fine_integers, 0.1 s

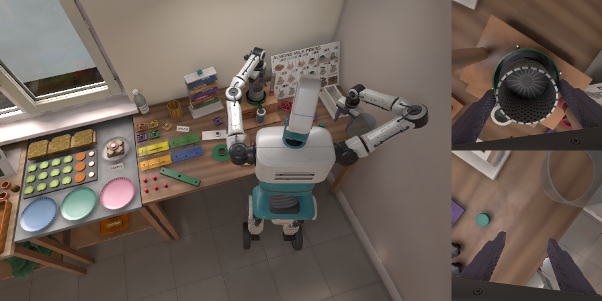R 383 -349 129, 0 0 -100, -75 -66 0, 70. L 619 138 187, 0 0 -100, 84 -55 0, 106. Base. Camera -613 224 1391, 54 6 -84, 3 -100 -5
38292,-34929,12877,28623,-12935,29,6983,61851,13822,18672,27622,14958,-48,10619,0,0,0

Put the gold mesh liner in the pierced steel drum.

38270,-34949,12900,28633,-12948,38,6982,61785,13744,20972,27630,14948,-26,10619,-20,5,2
